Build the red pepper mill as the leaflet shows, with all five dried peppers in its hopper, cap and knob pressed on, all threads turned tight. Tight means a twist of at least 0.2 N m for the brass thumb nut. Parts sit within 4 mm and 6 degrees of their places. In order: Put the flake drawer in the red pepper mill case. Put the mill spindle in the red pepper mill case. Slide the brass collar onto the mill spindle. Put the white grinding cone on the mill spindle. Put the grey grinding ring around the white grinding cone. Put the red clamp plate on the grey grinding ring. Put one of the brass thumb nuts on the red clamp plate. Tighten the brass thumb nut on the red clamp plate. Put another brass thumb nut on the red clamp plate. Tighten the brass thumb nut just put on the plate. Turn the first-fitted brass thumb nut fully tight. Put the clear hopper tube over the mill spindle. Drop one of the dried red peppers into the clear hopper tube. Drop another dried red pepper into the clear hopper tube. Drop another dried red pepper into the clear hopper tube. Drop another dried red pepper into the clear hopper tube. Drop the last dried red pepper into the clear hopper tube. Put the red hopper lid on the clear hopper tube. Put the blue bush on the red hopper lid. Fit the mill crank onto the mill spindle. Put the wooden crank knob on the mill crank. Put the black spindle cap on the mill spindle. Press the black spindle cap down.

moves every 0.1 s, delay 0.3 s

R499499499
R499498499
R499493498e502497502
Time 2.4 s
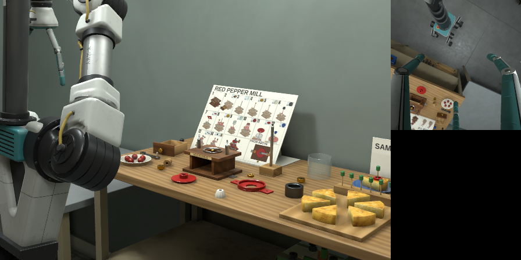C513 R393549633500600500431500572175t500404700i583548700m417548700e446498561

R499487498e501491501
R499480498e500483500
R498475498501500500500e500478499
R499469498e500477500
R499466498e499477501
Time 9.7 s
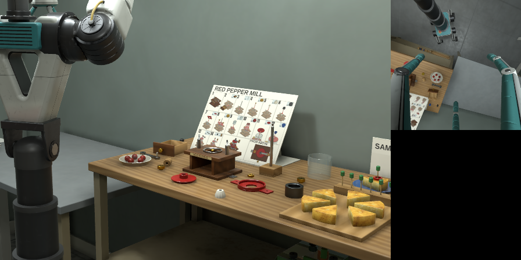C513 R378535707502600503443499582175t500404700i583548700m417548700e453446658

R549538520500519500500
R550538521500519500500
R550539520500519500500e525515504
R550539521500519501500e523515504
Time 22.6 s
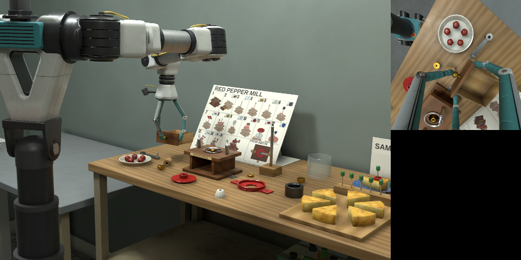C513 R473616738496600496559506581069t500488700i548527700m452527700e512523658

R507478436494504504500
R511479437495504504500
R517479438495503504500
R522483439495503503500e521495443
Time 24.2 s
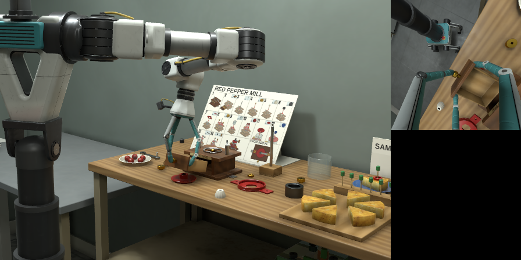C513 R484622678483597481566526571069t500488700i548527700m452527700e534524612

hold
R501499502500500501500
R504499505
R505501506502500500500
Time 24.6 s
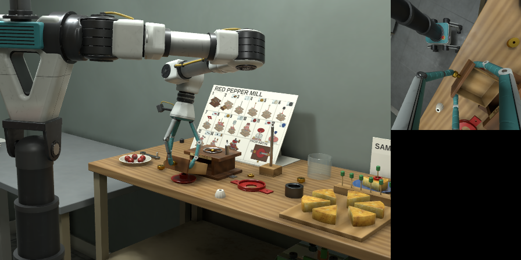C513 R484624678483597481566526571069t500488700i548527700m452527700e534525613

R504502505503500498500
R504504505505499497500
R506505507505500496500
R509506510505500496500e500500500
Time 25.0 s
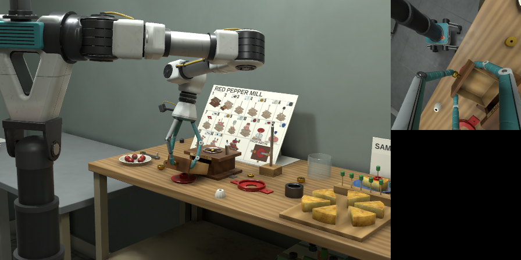C513 R486624680482597482566525571069t500488700i548527700m452527700e534525613

R511505513504500496500e500499502
R508503510e500499502
hold
R501499502501500499500
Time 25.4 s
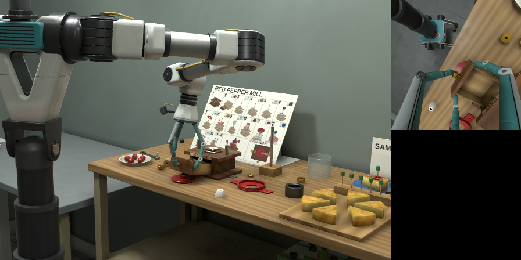C513 R489627683486598487566519572069t500488700i548527700m452527700e534525612

R499498500
hold
hold
R504499505501500499500
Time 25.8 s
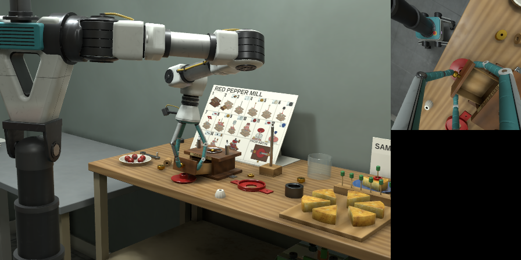C513 R491628685488599488566517573069t500488700i548527700m452527700e533525614

R509501510502500498500
R511506513505500496500
R510509512507500493500
R510510511508500493500
R510508511508500493500
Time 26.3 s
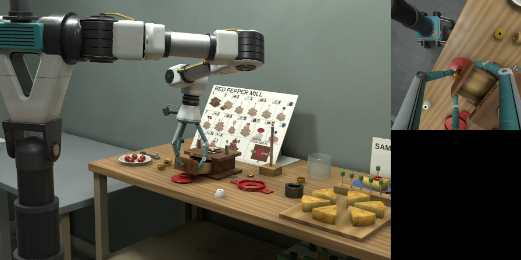C513 R492628686488599489567516573069t500488700i548527700m452527700e533525614

R509507511506500495500
R508506509505500495500
hold
R501501502
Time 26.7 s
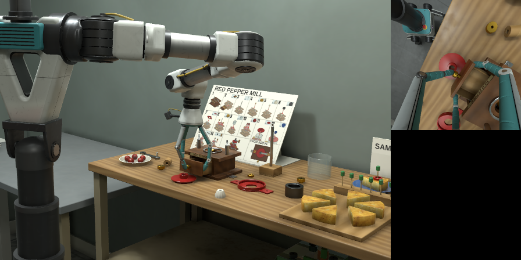C513 R496631691495600497567505574069t500488700i548527700m452527700e533527614

hold
hold
Rt500501500i511506500m489506500
Rt500501500i516509499m484509499
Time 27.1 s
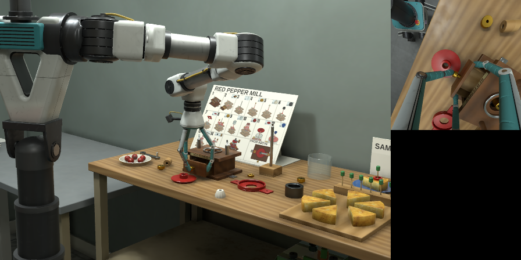C513 R499633694499600501567500574069t500488700i548527700m452527700e533528614

Rt500499500i516509498m484509498
Rt500499500i511506499m489506499
Ri502502500m499501500
Ri497500502m504499502
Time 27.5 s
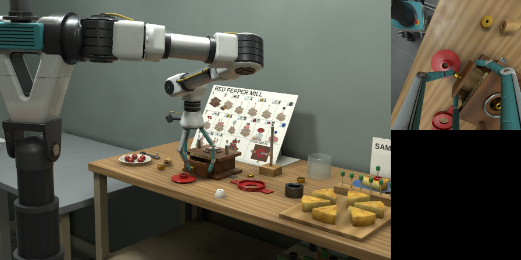C513 R499633694500600501567499574086t500489700i559534700m441534700e533528614

Ri492498502m509496502
Ri489497502m509496502
Ri489496500m502499500
Ri499499499m498501499
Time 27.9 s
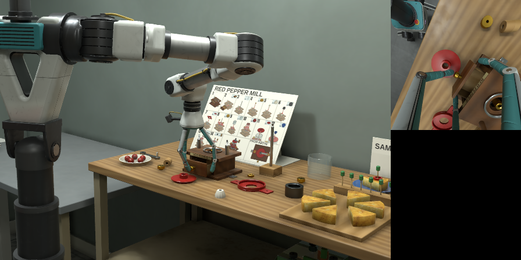C513 R499633694500600501567499574091t500488700i563535700m438535700e533528614

Ri505501498m496502498
Ri508503499
Ri505502499
hold
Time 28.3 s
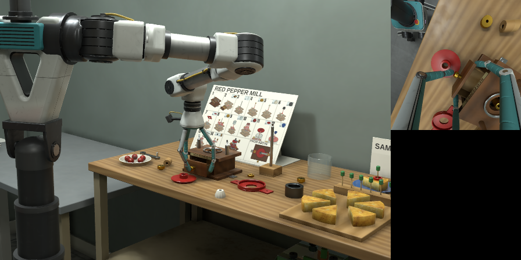C513 R499633694500600501567499574081t500488700i553532701m442533701e533528614

R499500499i502502499
R499503499i502502499
R499504499i503503499
R499503500
Ri501502500
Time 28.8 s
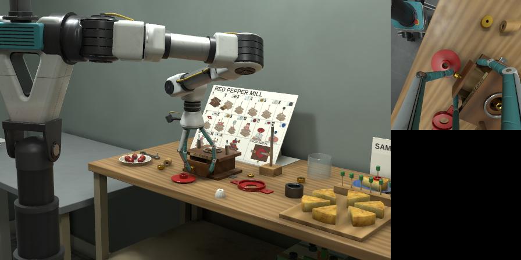C513 R499633694500600501567499574087t500488700i560534700m440534700e533528614

Ri499502501
Ri497502502
Ri496502502
Rt500512497i499502501
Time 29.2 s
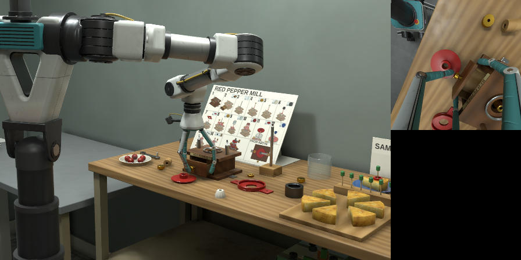C513 R499634694500600501567499574088t500488700i562535700m440534700e533528614

Rt500517494i501501499m500501500
Rt500517493i500499497
Rt500517492i503500497
Rt500516492i503501497m499501500
Rt500516491i504502498m499502500
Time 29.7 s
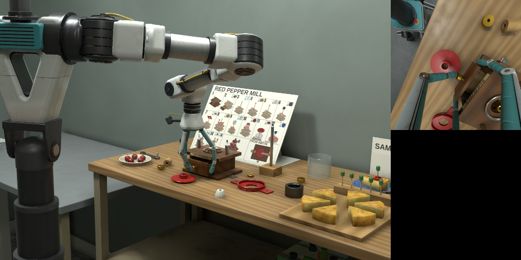C513 R499635694500600501567499574080t500501695i560535701m440534700e533528614

Rt500515490i502503500m498502500
Rt500515490i500504502
R500499500t500514490i494502503m499500500
Rt500512492i495500503m501499500
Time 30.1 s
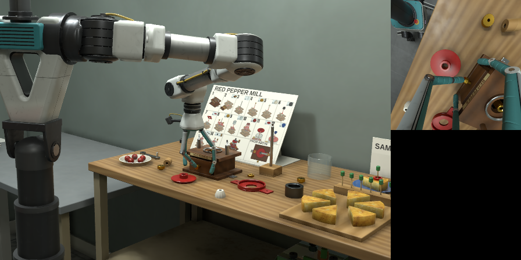C513 R499635694500600501567499574093t500519686i562534697m440535700e533528615

Rt500511493i498498501
Rt500510495i502498499
Rt500508497
Rt500507498
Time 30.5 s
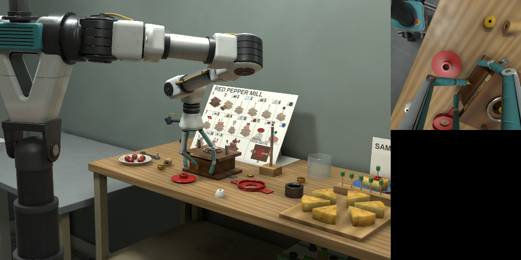C513 R498635693499600501567500574097t500526681i558536701m439535700e533528614

Rt500506498
R502493502t500470517i495497500m504497500
R502482502i490494500m509494500
R501467500t500474513i489494500m510494500
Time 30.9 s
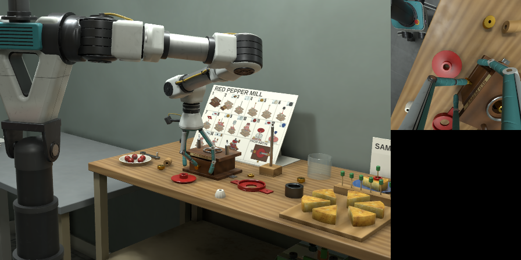C513 R498634693500600501567499574097t500526683i560535699m440535700e533528614

R500451498i489494500m510494500e503483489
R509446494500497500500i489494500m510494500e504481482
R527453489500494500500i489494500m510494500e505481472
R543464485499490500500i490494500m511494500e504488467
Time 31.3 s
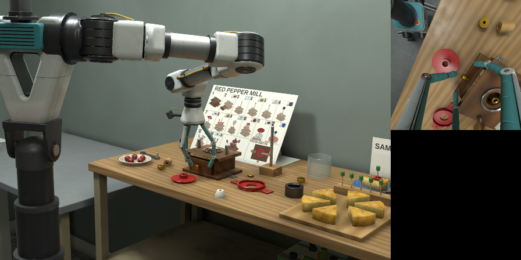C513 R500628694500600501567499574067t500497700i550529699m449529700e533527613

R554470484499488500500i490494500m511494500e504491464
R558473487499487500500i490494500m511494500
R560474492500487500500i490494500m511494500
R560474497500487499500i490494500m511494500
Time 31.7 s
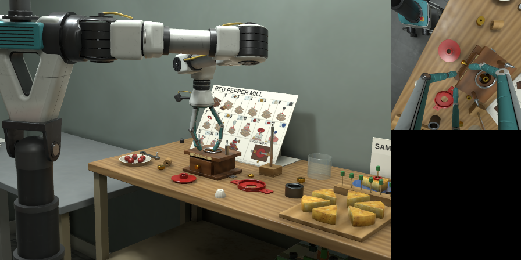C513 R509613691499600501562499579047t500497700i537521699m461522700e535521605

R560473503500486499500t500482500i490494500m512494500
R559473508499486499500t500478500i496497500m505497500
R558473515499486499500
R556473520499486499500
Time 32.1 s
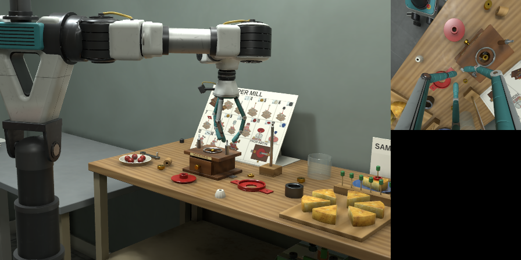C513 R530605689499600501549499587027t500496700i524514699m475514700e535519597

R554473525500486499500t500499500e497491535
R552474529500486499500e495490543
R549474533500487499500e492491550
R542478533500488499500e489492551
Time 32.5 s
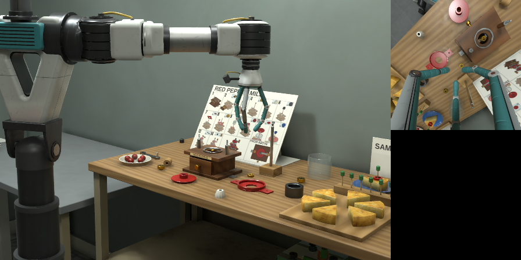C513 R549596694499600500534500594037t500475700i521512699m479512700e535517601

R533484529500490498500
R522493521
R512500512
R504503505501498499500
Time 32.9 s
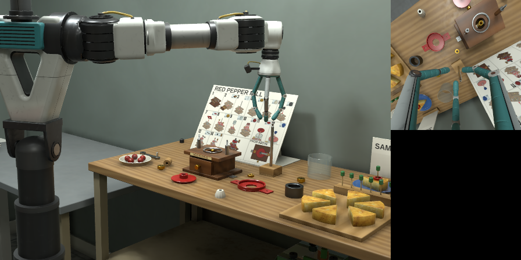C513 R566589705499600500520500598037t500475700i522512699m479512700e533514616

R501503501
R499502499
hold
hold
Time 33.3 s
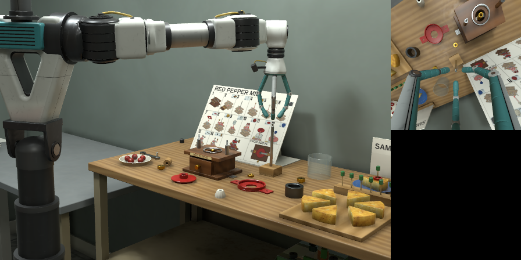C513 R571589709500600500516500599037t500475700i522512699m479512700e531514625

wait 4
R497498498
hold
hold
hold
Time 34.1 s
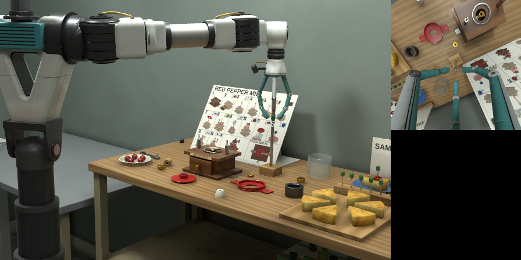C513 R571590709500600500515500599037t500475700i522512699m479512700e531514625

hold
R498511500500501500500t500505500i496498500m505497500
R498525500500502500500
R498535499t500505500i496498500
R498537499t500504499i495497499m505497499
